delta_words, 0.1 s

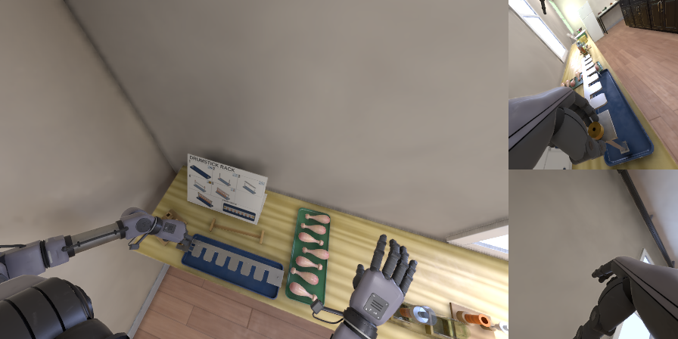R 296 524 79, 53 45 71, 25 -89 38, 96, tips 15 -12 123, 26 105 124, 5 106 125, -16 106 122, -40 102 103. L -307 845 185, -1 100 0, -99 -1 13, 32, tips 15 -23 124, 23 -70 125, 5 -70 126, -11 -40 63, -27 -37 57. Base. Camera 1043, 0 84 54, 100 0 0

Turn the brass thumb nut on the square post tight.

R right 0 tipaway 0i500500500r500500500 L right 0 tipaway 1 ccw 20 close 1t500499500i500500500m500500500r500500503l500500502 B500500500
